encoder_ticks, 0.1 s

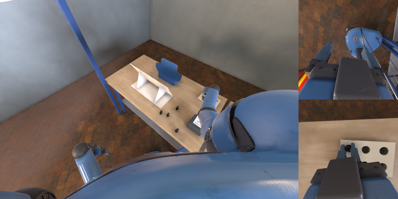R joints 51 36 45 2 -46 -3, 517 -736 51, 39 -42 -82, -75 -66 -1, 19. L joints 19 -25 126 0 -102 -19, 269 282 49, 0 0 -100, 0 -100 0, 94. Torso joints 725. Base. Head -17 56. Camera 98 -21 839, 53 -16 -83, -29 -96 0
2623,2461,2559,2076,1521,2016,19,2267,1767,3486,2048,891,1828,94,725,0,0,2048,1853,2686

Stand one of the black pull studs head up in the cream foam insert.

2623,2460,2560,2076,1521,2016,31,2268,1767,3486,2048,891,1828,94,725,0,0,2048,1855,2686
